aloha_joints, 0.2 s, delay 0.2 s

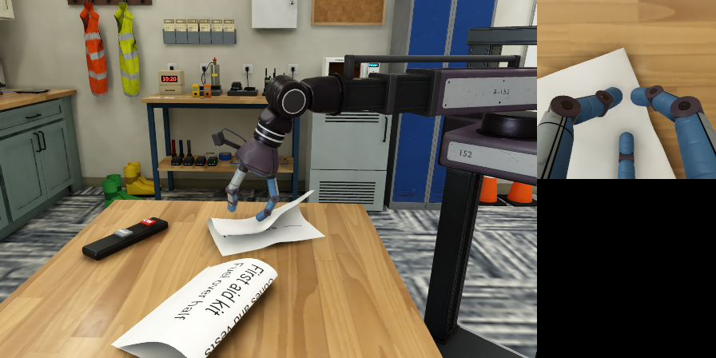R joints 24 80 80 -10 -68 144, 667 -318 950, 28 -30 -91, -94 -27 -20, 38, tips 0 -14 147, 12 7 146, -47 27 146. Torso joints 695. Camera 1148 289 1260, -65 -69 -31, -73 68 1
[0.421, 0.080, 0.080, -0.167, -1.183, 2.508, 0.27, 0.000, -0.014, 0.147, 0.012, 0.007, 0.146, -0.047, 0.027, 0.146, 0.695]

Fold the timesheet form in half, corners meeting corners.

[0.444, 0.096, 0.095, -0.081, -1.294, 2.381, 0.27, 0.000, -0.013, 0.147, 0.012, 0.007, 0.147, -0.047, 0.028, 0.147, 0.695]
